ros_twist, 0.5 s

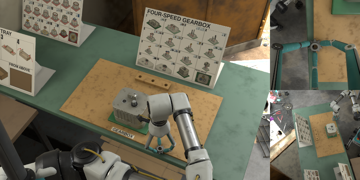R 197 -486 26, -1 -1 -100, 30 -95 0, 32, tips 0 -22 200, 19 11 200, -19 11 199. Base. Camera -397 -290 1157, 63 -13 -77, -27 -96 -7

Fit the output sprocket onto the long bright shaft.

twist: {linear: {x: 0.000, y: 0.002, z: -0.001}, angular: {x: 0.00, y: 0.00, z: 0.00}}
gripper: {position: 0.012}
thumb: {thumb_x: 0.000, thumb_y: 0.015, thumb_z: 0.000}
index: {index_x: -0.011, index_y: -0.007, index_z: 0.000}
middle: {middle_x: 0.011, middle_y: -0.004, middle_z: 0.000}
cmd_vel: {linear: {x: 0.000, y: 0.000}, angular: {z: 0.000}}
